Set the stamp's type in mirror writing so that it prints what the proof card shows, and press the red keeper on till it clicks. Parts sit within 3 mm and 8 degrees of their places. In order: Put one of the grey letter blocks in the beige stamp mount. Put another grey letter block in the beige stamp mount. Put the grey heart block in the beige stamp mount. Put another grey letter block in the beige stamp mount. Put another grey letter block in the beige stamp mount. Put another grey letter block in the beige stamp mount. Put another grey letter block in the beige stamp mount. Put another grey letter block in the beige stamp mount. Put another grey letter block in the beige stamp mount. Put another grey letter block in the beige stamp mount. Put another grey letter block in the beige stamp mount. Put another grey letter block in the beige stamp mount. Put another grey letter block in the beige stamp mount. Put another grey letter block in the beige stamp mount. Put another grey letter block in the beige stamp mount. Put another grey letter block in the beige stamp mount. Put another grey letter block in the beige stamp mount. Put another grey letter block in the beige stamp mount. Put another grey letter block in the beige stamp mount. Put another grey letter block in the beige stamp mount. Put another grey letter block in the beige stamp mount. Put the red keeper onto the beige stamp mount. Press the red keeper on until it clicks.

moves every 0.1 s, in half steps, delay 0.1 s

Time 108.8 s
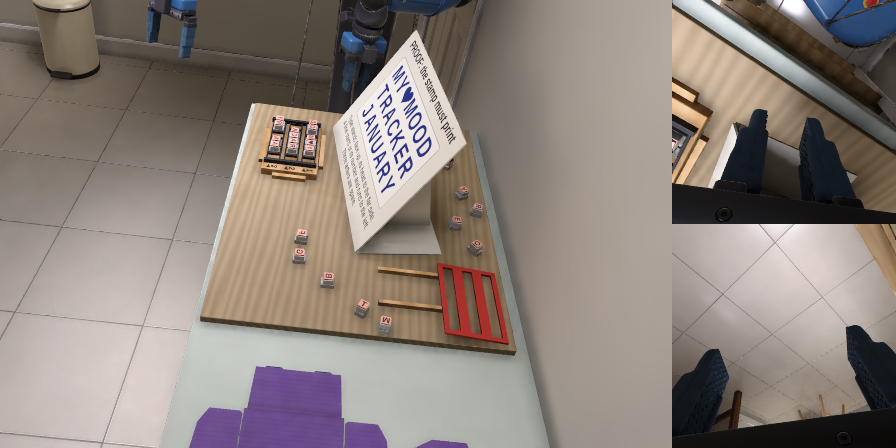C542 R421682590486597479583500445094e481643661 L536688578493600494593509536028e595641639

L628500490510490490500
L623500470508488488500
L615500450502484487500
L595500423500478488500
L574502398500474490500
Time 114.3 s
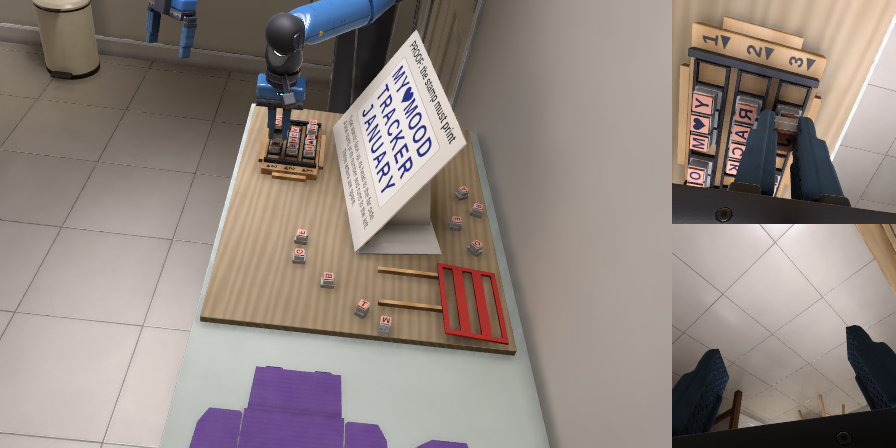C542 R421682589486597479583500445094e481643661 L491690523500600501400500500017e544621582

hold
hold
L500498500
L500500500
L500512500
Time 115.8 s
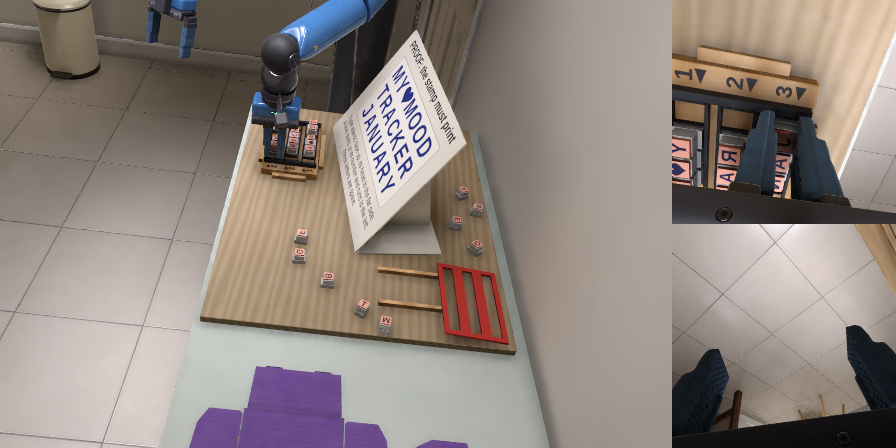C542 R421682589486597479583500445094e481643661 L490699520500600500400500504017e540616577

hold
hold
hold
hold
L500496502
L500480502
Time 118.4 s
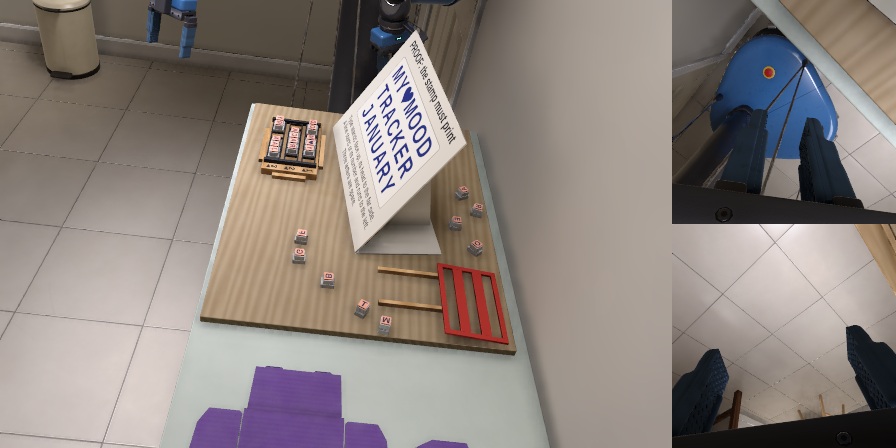C542 R421681590486597478583500445094e481643661 L558687593511599504415511449028e604636651

L575500423502496502500
L565500394500498502500
L550502378498498502500
L541504372496500503500
L534502371494504503500
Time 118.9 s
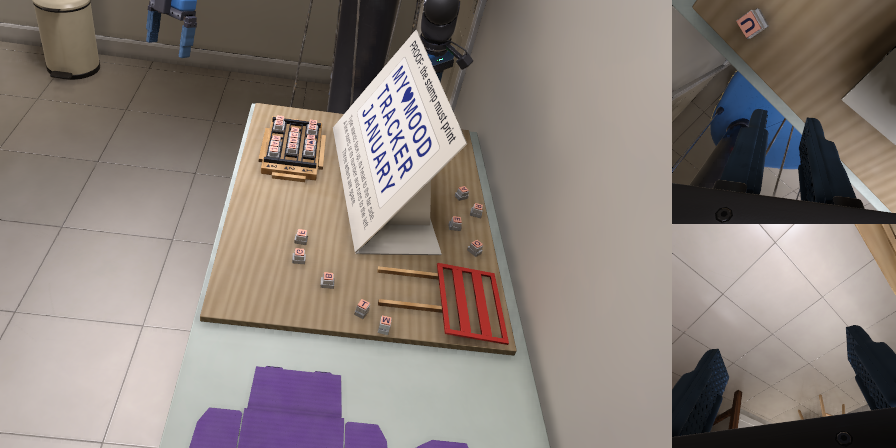C542 R421682590486597478583500445094e481643661 L577687571507600507417510444028e585640645

L532500372494506503500
L530500372496506503500
L530500370496506503500
L530504370494510503500
L529510374495512505500
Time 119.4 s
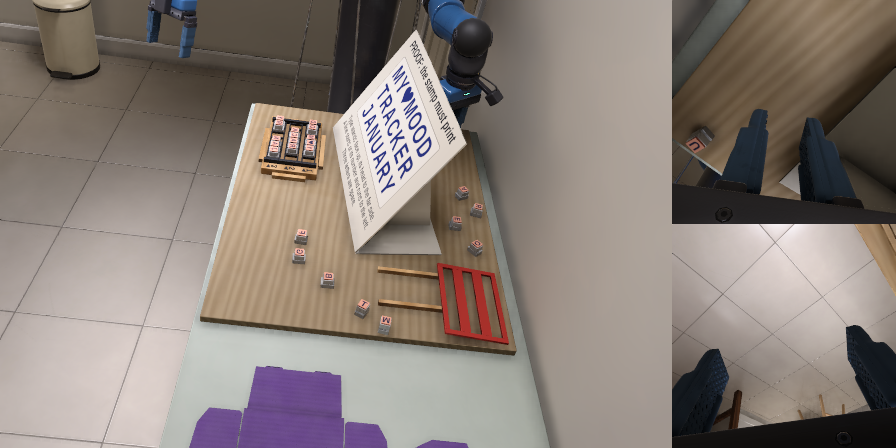C542 R421681590486597478583500445094e481643661 L587687536503600504415505448028e583642613

L526518389495512505500
L522524410494510503500
L513532442
L506532468
L501518485
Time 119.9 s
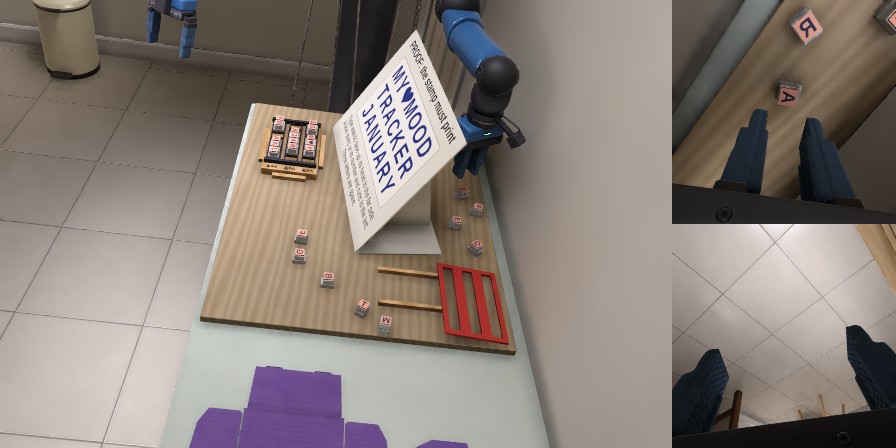C542 R421682589486597479583500445094e481643661 L593694510500600501410500455028e586635590

L501504496
hold
hold
L500520502
L502536502
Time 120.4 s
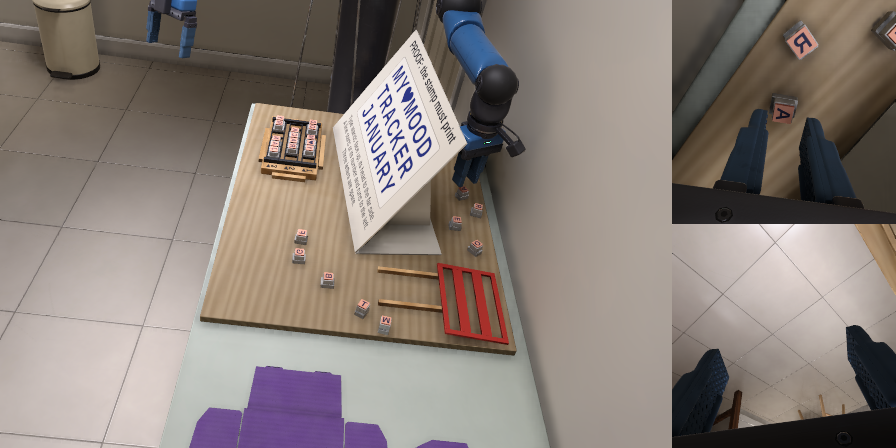C542 R421682590486597479583500445094e481643661 L593697509500600500410500456028e586634588

L502534502
L500520500498500500472
L500510500
hold
hold
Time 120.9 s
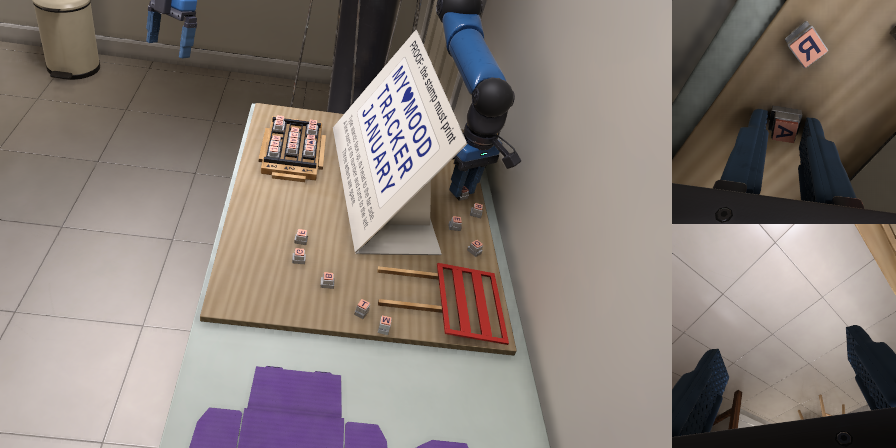C542 R421682589486597479583500445094e481643661 L594703509500600500410500456028e586634588

hold
hold
L500496500
L500478500
L499460504500498500500
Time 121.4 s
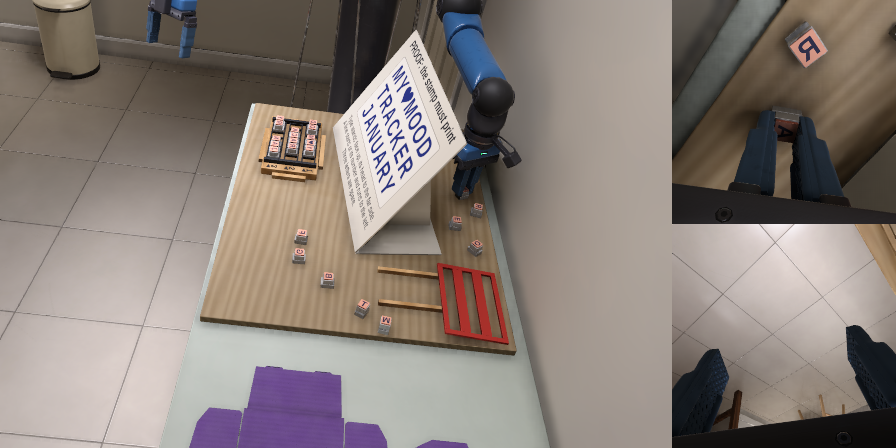C542 R421682589486597479583500445094e481643661 L594702509500600500410500456017e586634588

L494446522500490500500
L488442543502482498500
L480456575501470496500
L471474603501460496500
L468488618501452496500
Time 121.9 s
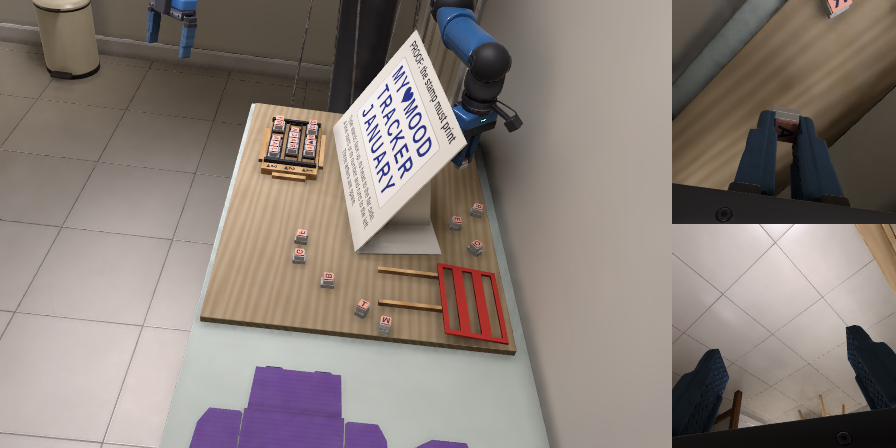C542 R421682589486597479583500445094e481643661 L590690521502600499420501440017e584638598

L468496620503448495500
L468498620503444495500
L468498620504440497500
L468500620504436499500
L466500619502434502500
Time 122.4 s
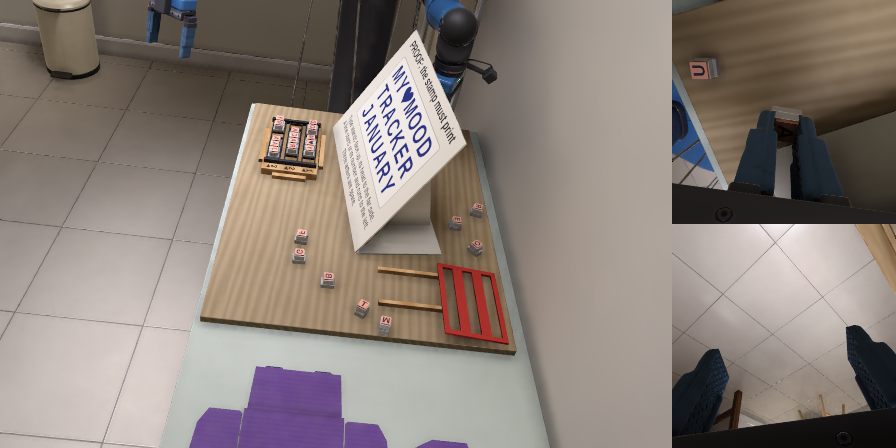C542 R421682590486597479583500445094e481643661 L581688554505600503461505408017e582643628

L452500611501432504500
L438502600499430506500
L420502572495432507500
L407502544493434507500
L396502522495436505500
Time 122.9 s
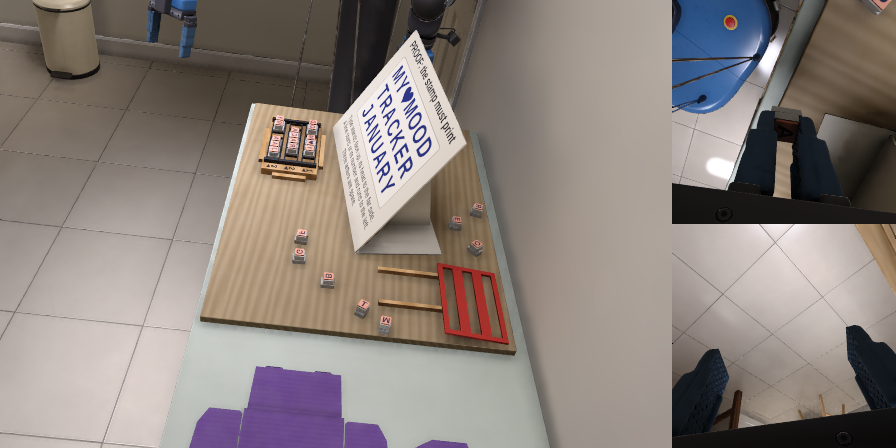C542 R421681590486597478583500445094e481643661 L564688579500600501524501403017e591638652

L391504503497436505500
L384504488498436502500
L380502480498438502500
L379502472500440502500
L384502459500442500500
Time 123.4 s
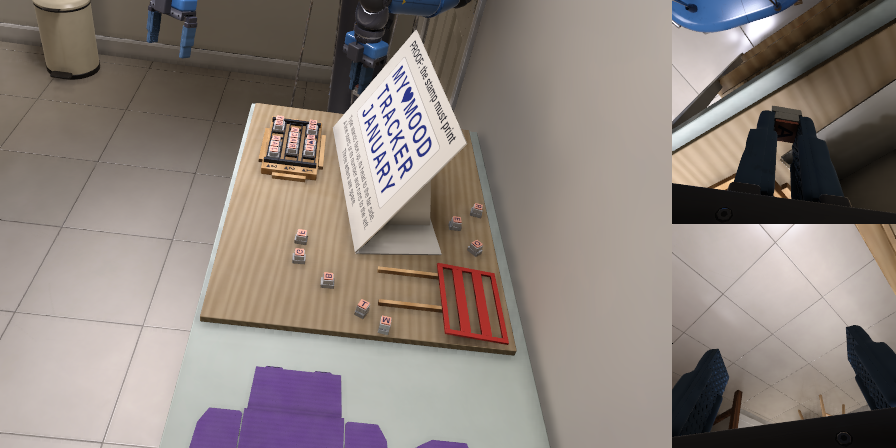C542 R421682589486597479583500445094e481643661 L533688578499600497575499433017e593641636

L391500441500446500500
L399500428502452502500
L409502418502456502500
L419502408502462502500
L430502410502468502500
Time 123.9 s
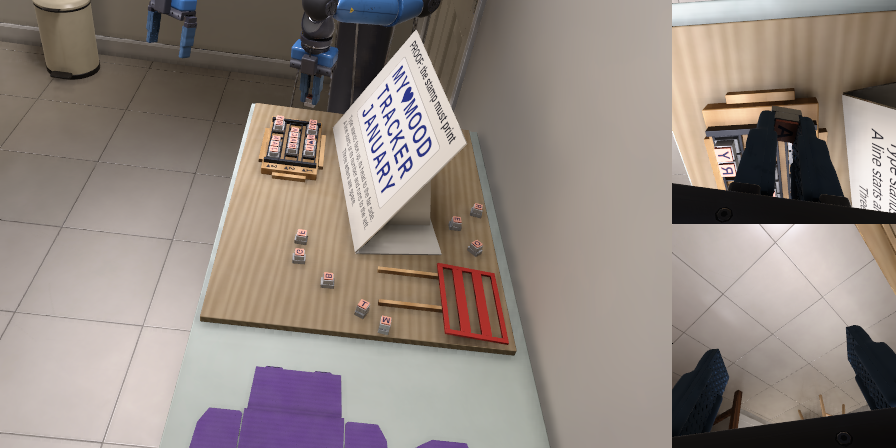C542 R421682590486597479583500445094e481643661 L505689559500600499597499475017e568641614

L440502420500474500500
L451506436498480500500
L465510454498486502500
L480508471500492502500
L491504487
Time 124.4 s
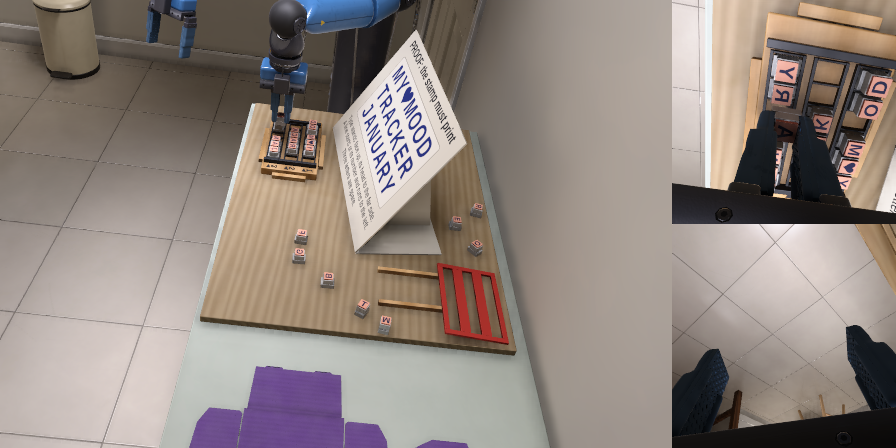C542 R421682589486597479583500445094e481643661 L492691541500600500600500495017e551632596

hold
hold
hold
L500512502
L498524502
L498524502
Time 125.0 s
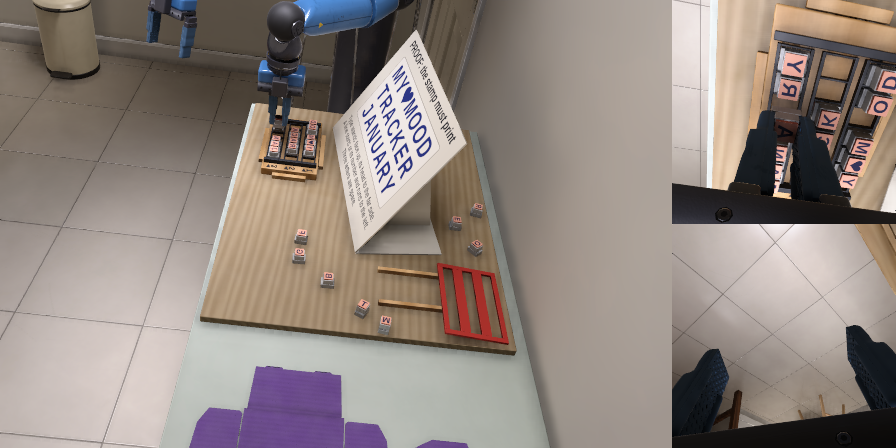C542 R421682590486597479583500445094e481643661 L491693540500600500600500495017e549631595

L500520500
L500518500
L500514500
L500508500
hold
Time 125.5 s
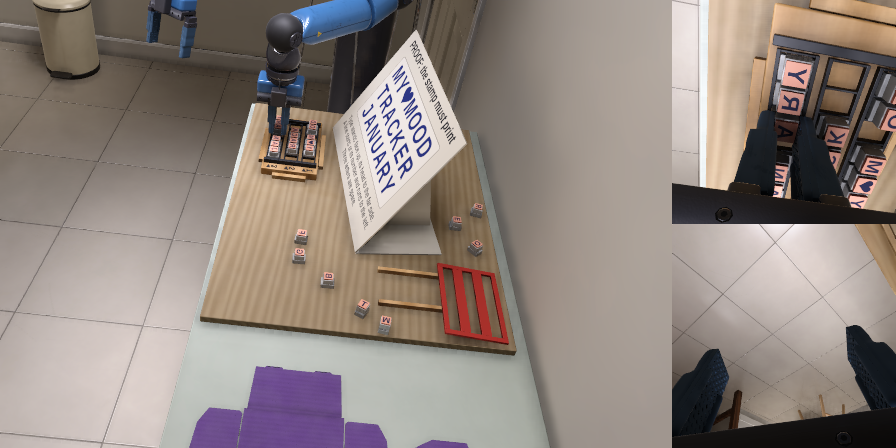C542 R421682590486597479583500445094e481643661 L491698541500600500600500495017e549630595

hold
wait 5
L500498500500500500511
hold
hold
hold
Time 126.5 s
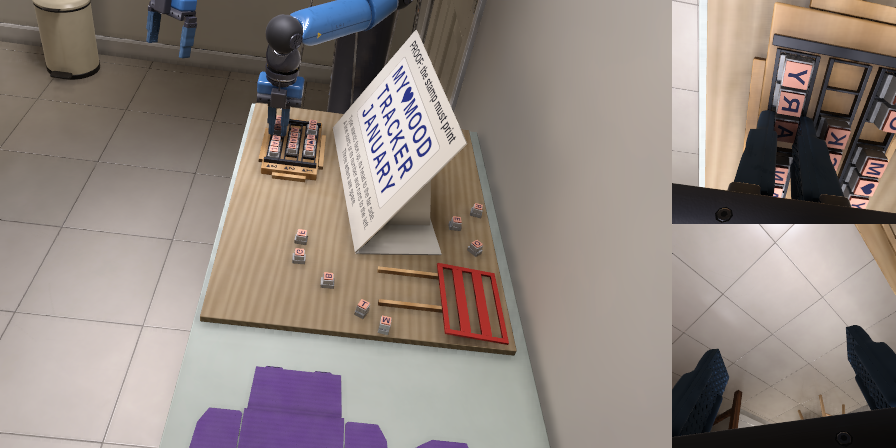C542 R421682590486597479583500445094e481643661 L491699540500600500600500495017e549630595

hold
hold
L500490502
L500470502
L511458516500502498500
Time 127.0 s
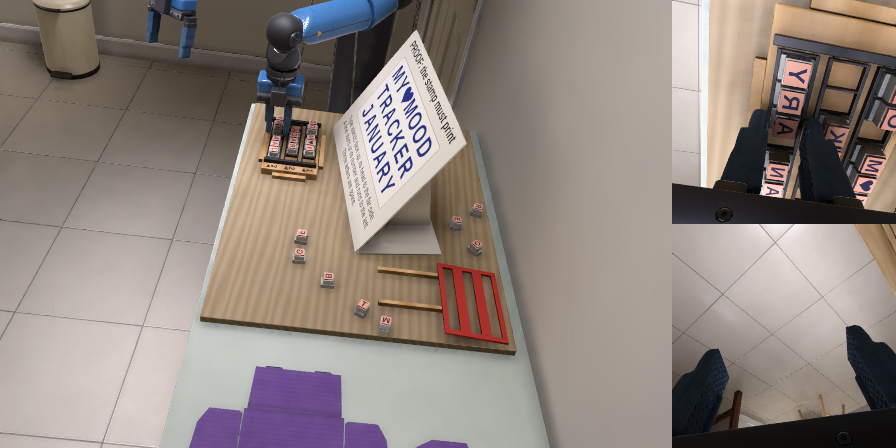C542 R421682589486597479583500445094e481643661 L491697541500600500600500495028e549630595

L530456539500504498500
L551464566500506498500
L565478585499508496500
L575492596499510496500
L581498594497512496500
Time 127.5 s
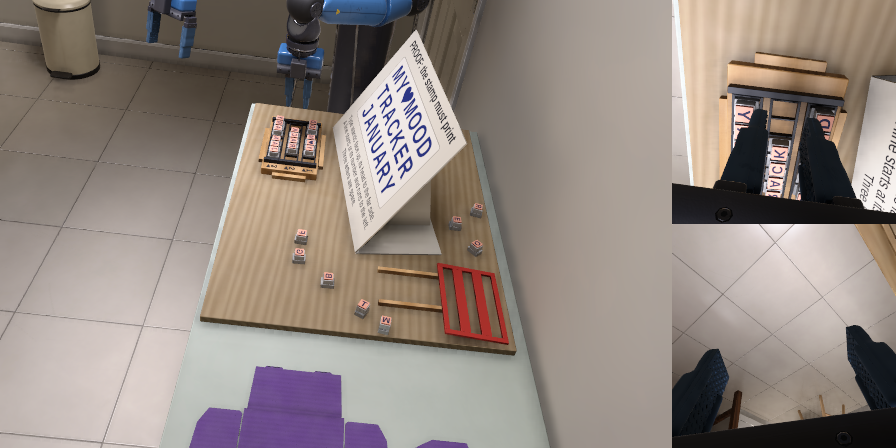C542 R421682590486597479583500445094e481643661 L502687556502600499599498490028e560638606

L590500585499512496500
L600500575499512496500
L609502559499512496500
L618502543499512496500
L622500530499510496500
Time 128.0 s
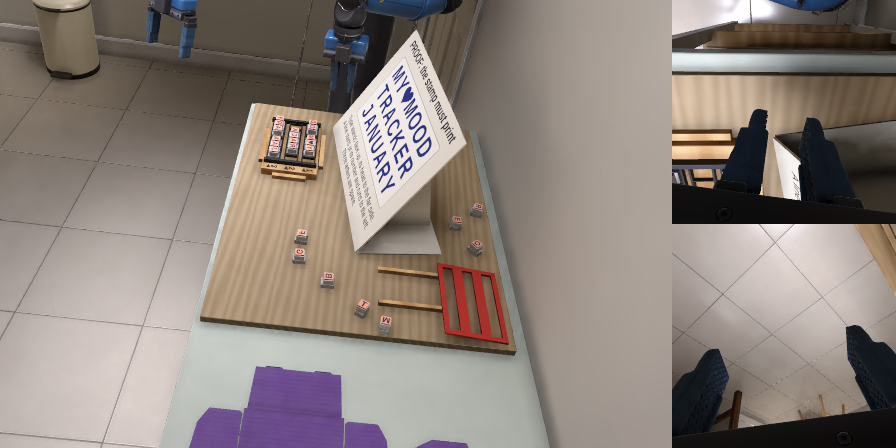C542 R421682590486597479583500445094e481643661 L529687576504600497598496478028e584643628

L622500521501510496500
L622500509502510498500
L622500497500508498500
L615502474499506496500
L603502444501506496500
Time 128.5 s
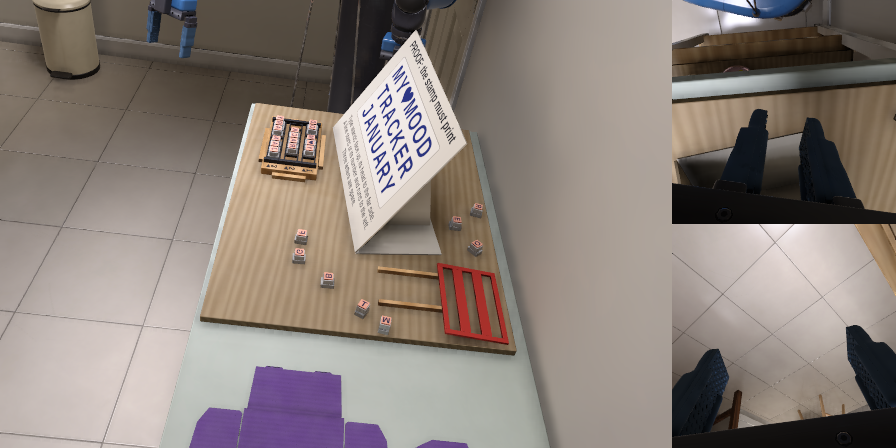C542 R421681590486597478583500445094e481643661 L563687579504600497595495470028e596638650

L583500415502504498500
L562500397502500498500
L547502383
L540502378502498500500
L536500381
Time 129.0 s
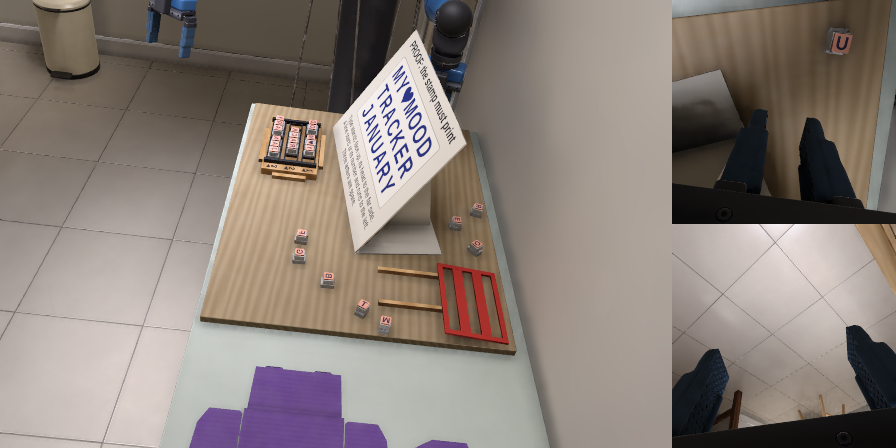C542 R421682589486597479583500445094e481643661 L581687553505600498595495468028e583642636

L536498381500498500500
L536498381500496502500
L536500379
L534502381498496502500
L534504381498496502500
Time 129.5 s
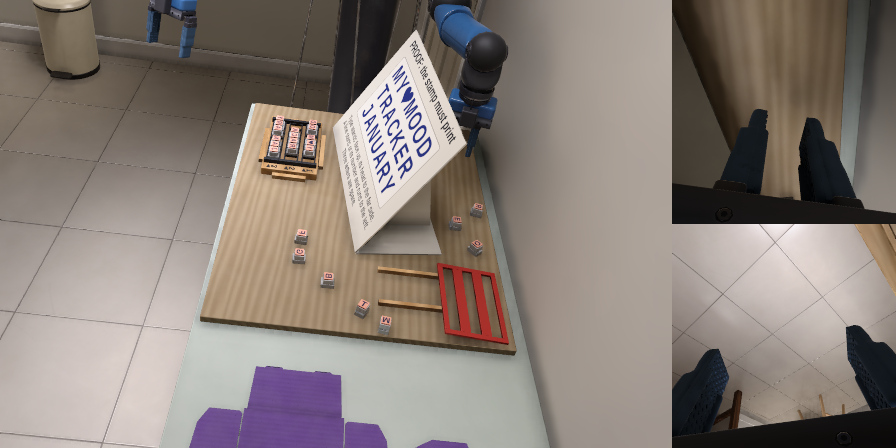C542 R421682590486597478583500445094e481643661 L591688520503600500596497471028e584640603

L532510390498498502500
L529518405499498504500
L521528431
L513534461498498500500
L505530483
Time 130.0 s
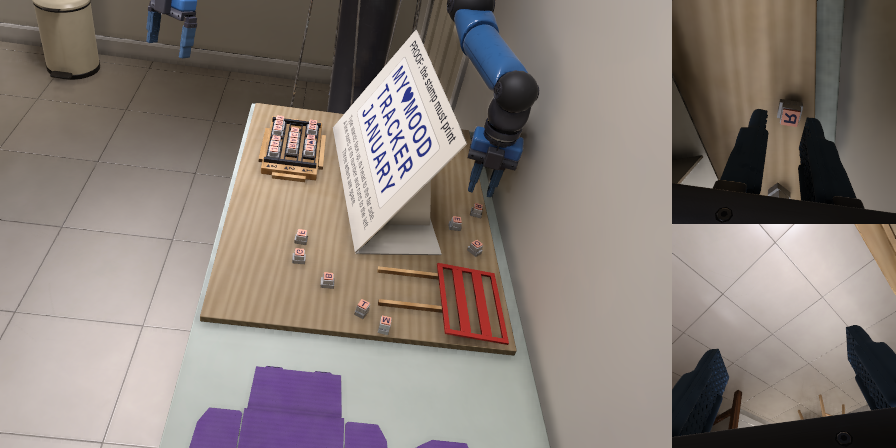C542 R421682589486597479583500445094e481643661 L599693496500600501596500473028e589627576

L501514494
hold
hold
hold
hold
hold
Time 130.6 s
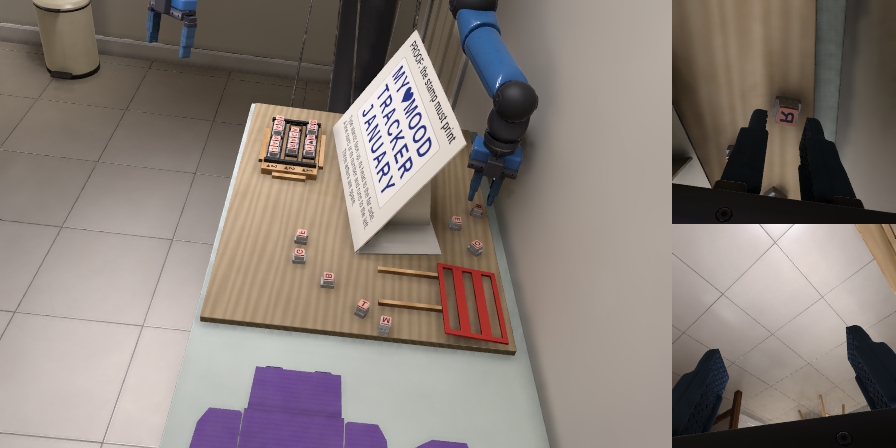C542 R421682590486597479583500445094e481643661 L599696494500600500596500473028e589625573

L500500498
hold
hold
hold
L503520504
L505538505
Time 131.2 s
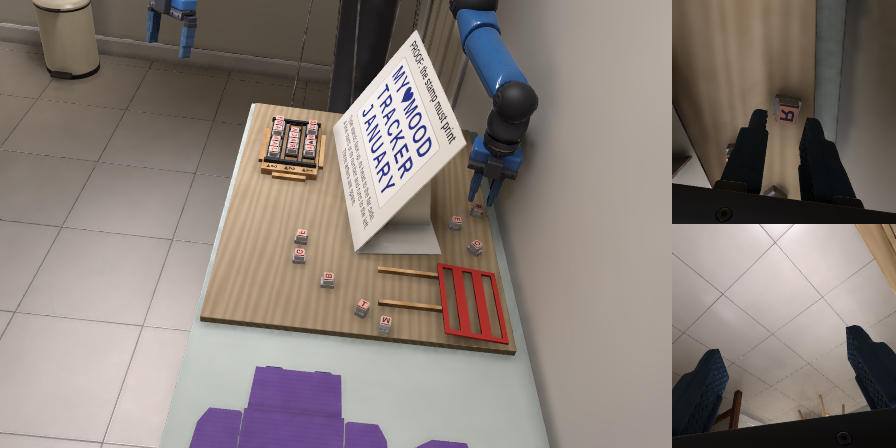C542 R421682590486597479583500445094e481643661 L599696494500600500596500473028e589625572

L505534503
L502520500500500500472
L500508500
hold
hold
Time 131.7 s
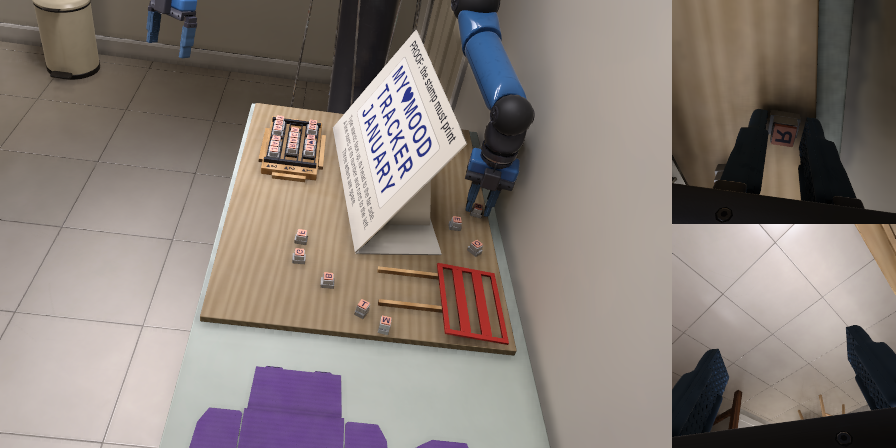C542 R421682589486597479583500445094e481643661 L600703494500600500596500473028e590624571

hold
L500500500
L500498500
L500480500
L499460504
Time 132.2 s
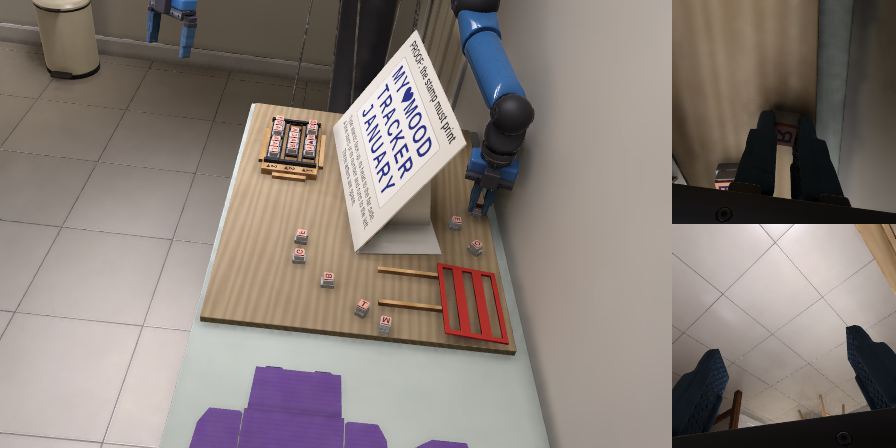C542 R421682589486597479583500445094e481643661 L600703495500600500596500473017e590624571

L492446520502500498500
L480442543503498493500
L466456576502498487500
L456474602503500485500
L457488616504502491500
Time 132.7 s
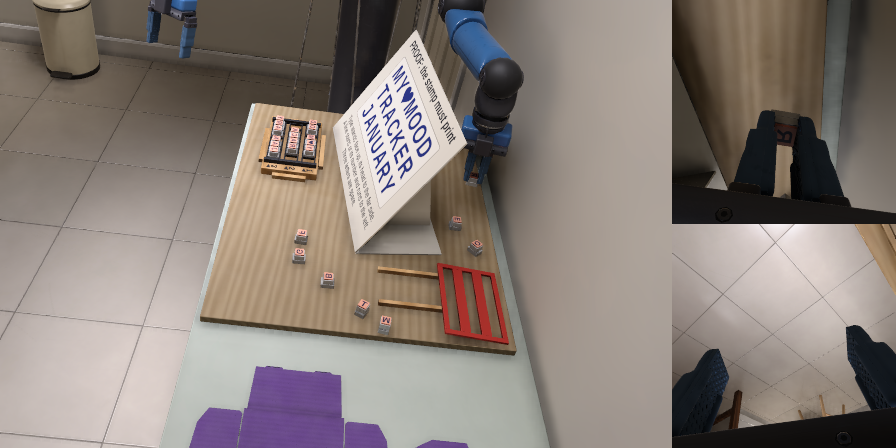C542 R421682589486597479583500445094e481643661 L594690507507600500596493474017e586632583

L462496619
L466500621504502501500
L468500622505502503500
L468498622505502505500
L468498622505502505500
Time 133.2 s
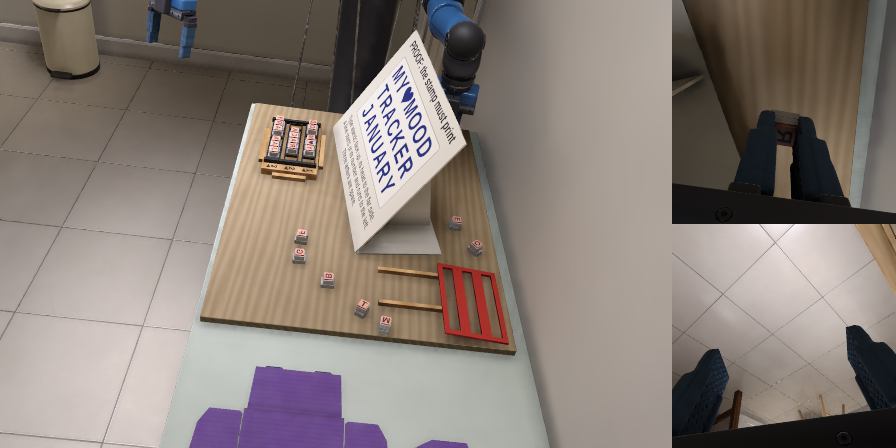C542 R421682589486597479583500445094e481643661 L584688539508600502596493472017e582642614

L469500624505500505500
L468500622503498507500
L457500616503498507500
L443500607503498506500
L420502583503496504500
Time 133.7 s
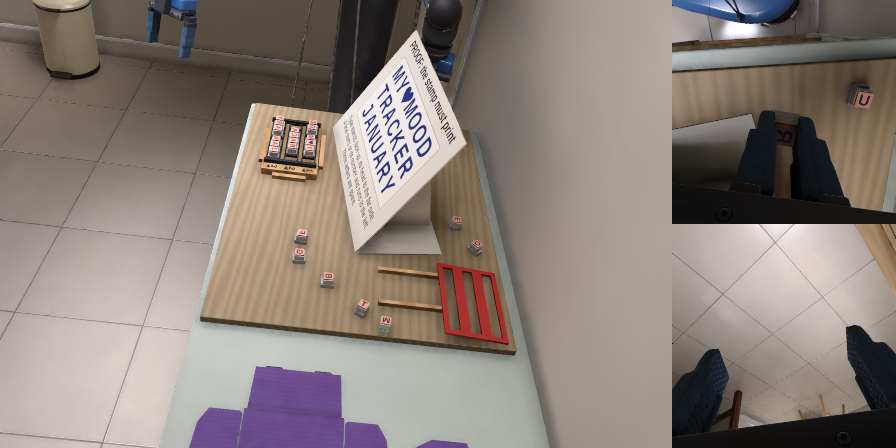C542 R421682590486597479583500445094e481643661 L573687572503600505596499472017e585641644

L397502556500494502500
L383502527
L376504501498496502500
L375504485498492502500
L375502477498490502500
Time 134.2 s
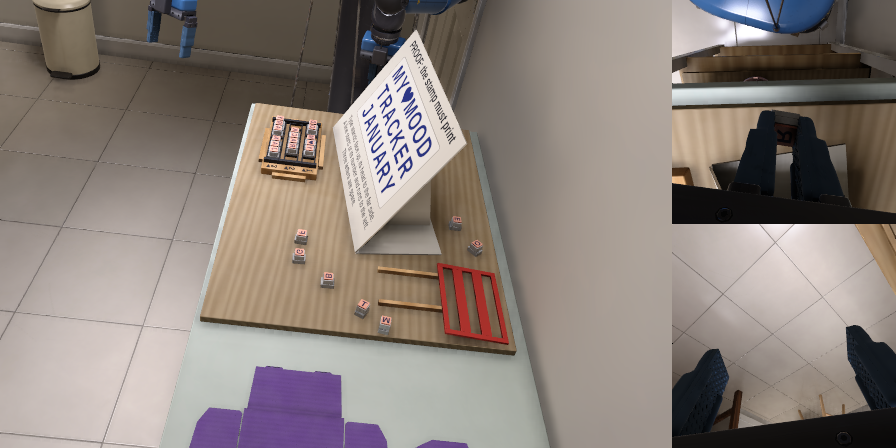C542 R421681590486597479583500445094e481643661 L544688581503600504597498476017e595640641

L377502466496488503500
L383502453496488503500
L396502434499486504500
L409504420497486505500
L429504416496486503500
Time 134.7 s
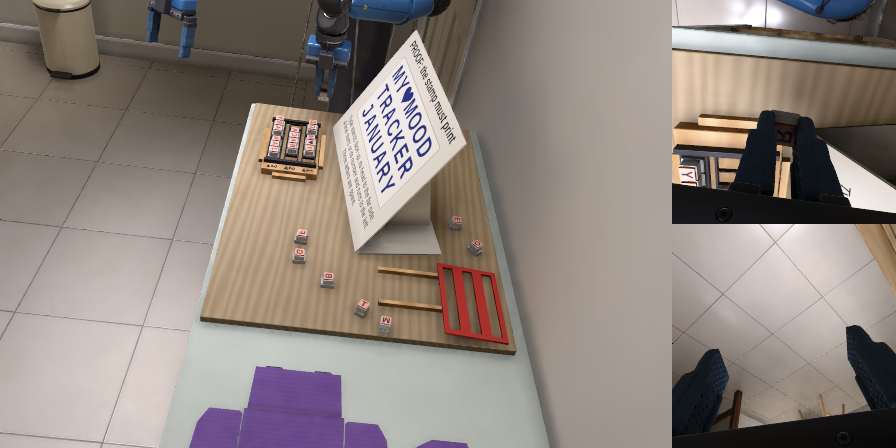C542 R421682590486597479583500445094e481643661 L513689568501600502599499488017e575642620

L444504421496488501500
L460508438498492500500
L472512461
L486508480
hold
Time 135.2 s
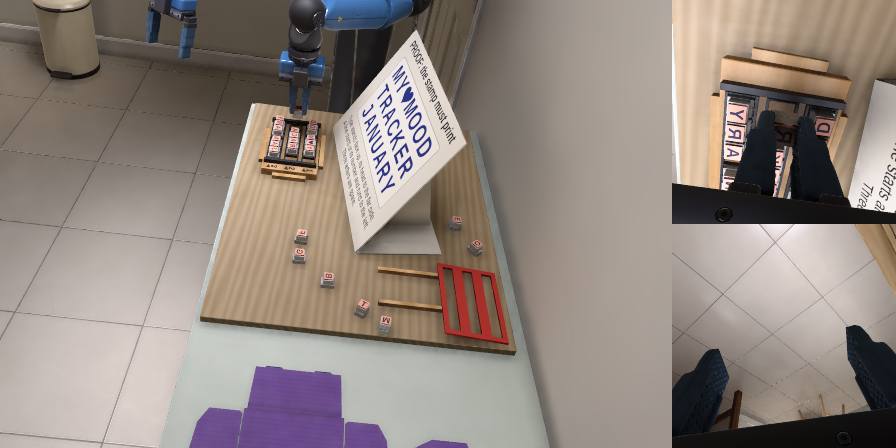C542 R421682589486597479583500445094e481643661 L501691552501600501600499495017e560637606

hold
L500500500
L500502500
L500512500
L500522500498498500500
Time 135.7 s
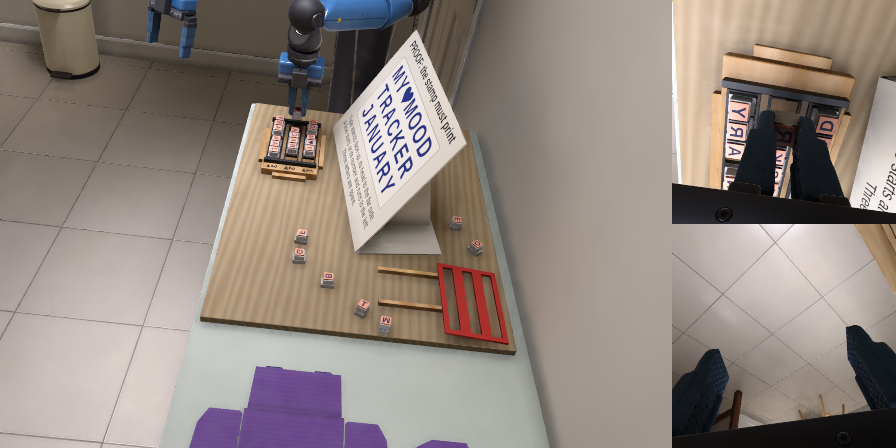C542 R421682590486597479583500445094e481643661 L501692551500600500600500495017e560637605

L500524500
L500520500
L500518500
L500514500
L500508500
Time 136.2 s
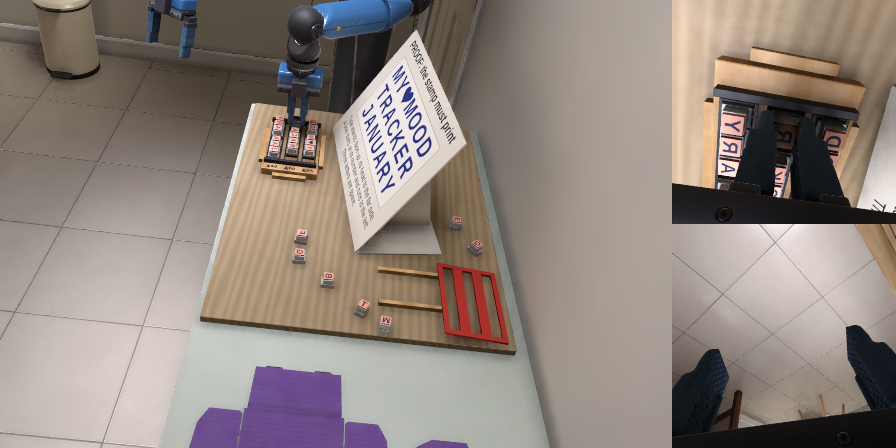C542 R421682590486597479583500445094e481643661 L501698551500600500600500496017e560637606

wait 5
L500498502
hold
hold
L500500500
hold
L500500500500500500511
hold
hold
hold
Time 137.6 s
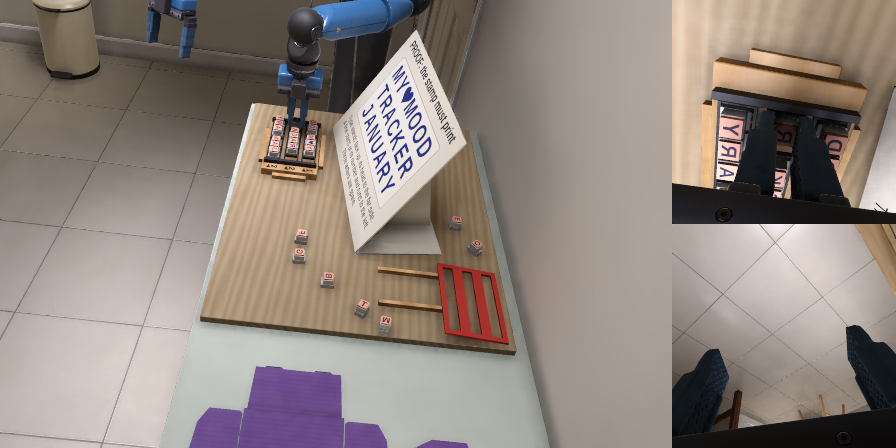C542 R421682590486597479583500445094e481643661 L501699552500600499600500496017e560637606

hold
hold
L500488502
L502468502
L513456516
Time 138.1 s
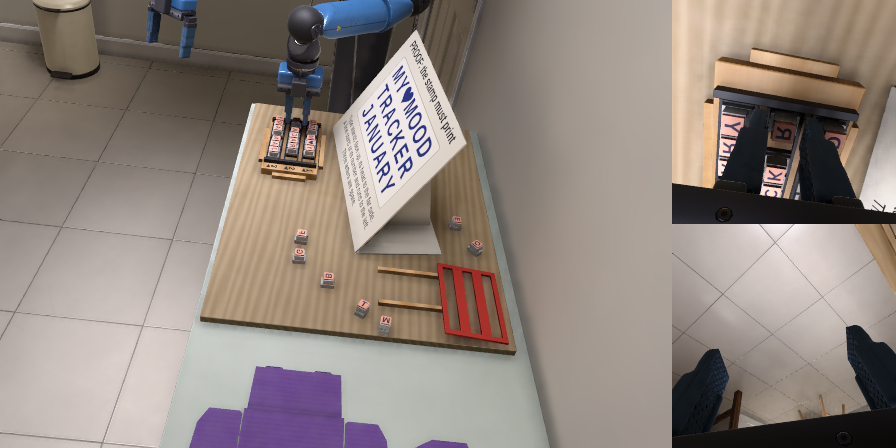C542 R421682590486597479583500445094e481643661 L501697552500600499600500496028e560638606

L530452541498500498500
L551464566497500496500
L571480584495498495500
L590492585495498495500
L605498571495498495500
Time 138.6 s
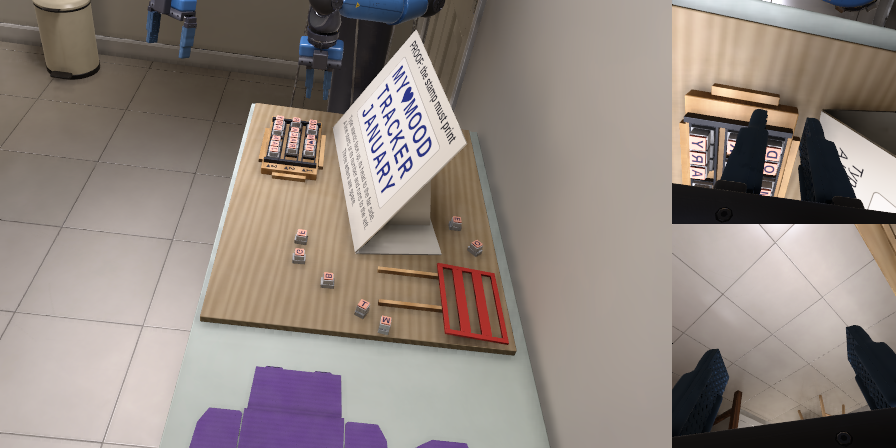C542 R421682590486597479583500445094e481643661 L514687567502600496600498497028e571641617

L618500551493498495500
L624500533493498495500
L625498523493498497500
L625498517493498497500
L625500505493498495500
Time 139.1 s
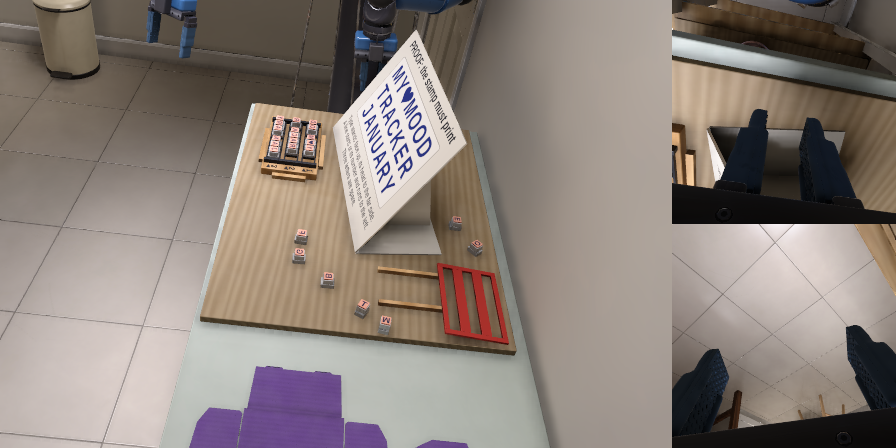C542 R421682589486597479583500445094e481643661 L547686578505599490600495499028e596640640

L620500487493498495500
L607500461493498497500
L583500425493498497500
L559500395491500498500
L537502377492500500500
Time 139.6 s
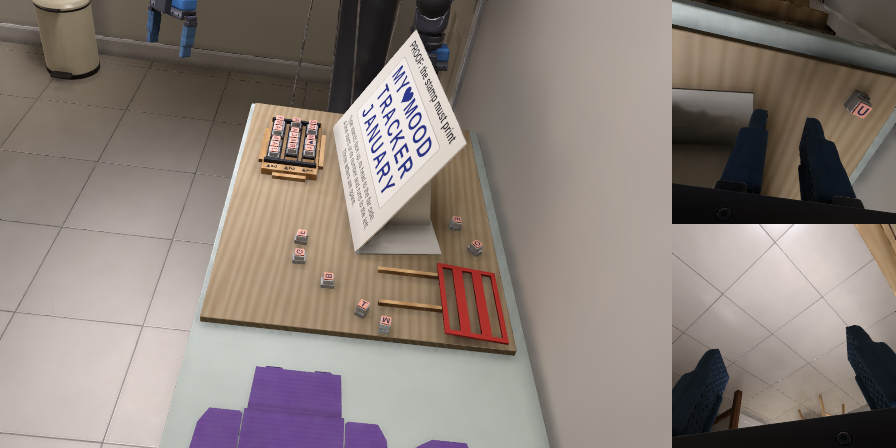C542 R421681590486597478583500445094e481643661 L575686567506598484600494501028e591637655

L522504372492500500500
L516502371490500500500
L514500371490500500500
L514500371490500502500
L512500371490502502500
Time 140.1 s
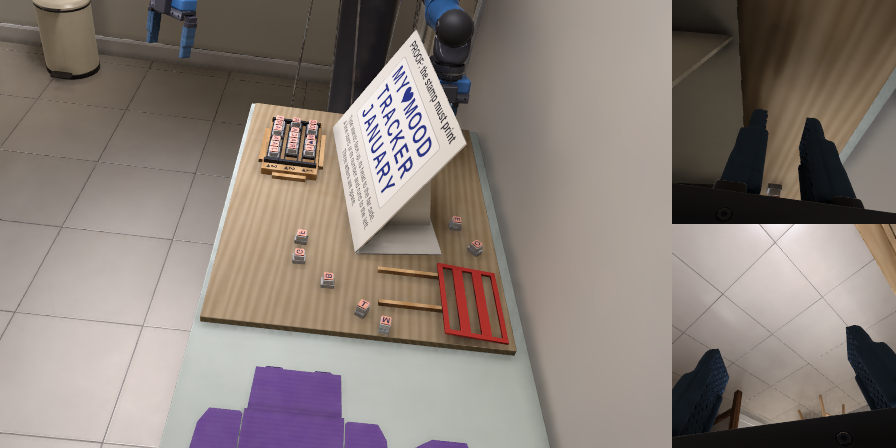C542 R421681590486597479583500445094e481643661 L581687532506597476600494501028e583643628

L512500371491504504500
L512502369491504504500
L512502371493504503500
L511504378493504505500
L510512392493504505500
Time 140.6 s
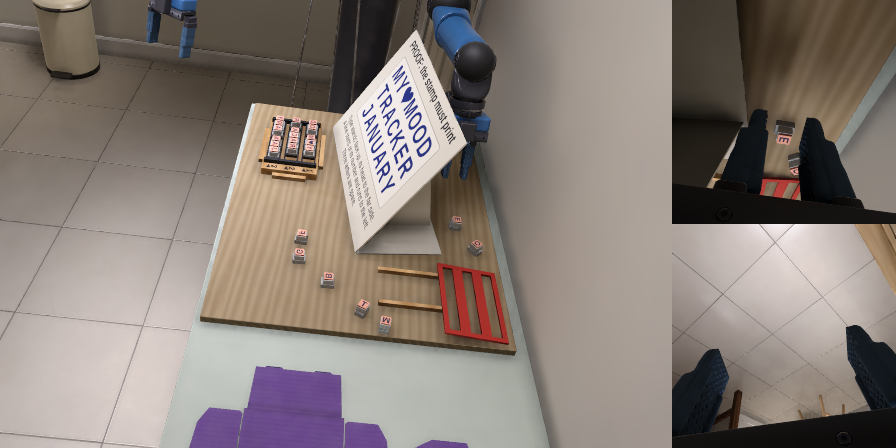C542 R421682589486597479583500445094e481643661 L584688497501595469600498498028e582638598

L509522417494504503500
L504528446
L503526471
L500512490498500500500
hold
